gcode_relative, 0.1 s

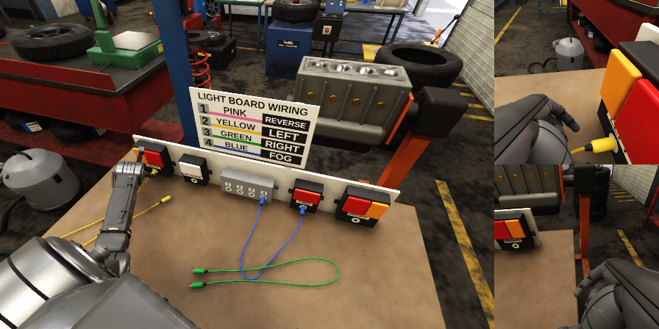R 416 -338 181, -11 63 -77, 96 -13 -24, 26, tips 12 13 105, 12 66 105, 5 37 62, -8 34 55, -18 33 50. L 413 665 62, 64 4 -77, 36 -90 26, 27, tips 12 -12 105, 13 -67 105, 6 -37 62, -8 -34 54, -18 -33 49. Base. Head 32 45. Camera 122 43 693, 61 37 -70, 52 -85 0

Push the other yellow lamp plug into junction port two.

T1 G91 G1 X0.0 Y0.0 Z0.0 A0.0 B0.0 C0.0 S25.8
T2 G91 G1 X-9.2 Y-4.1 Z8.7 A0.9 B0.2 C-3.5 S26.1
M100 (base) -0.2 0.0 0.0
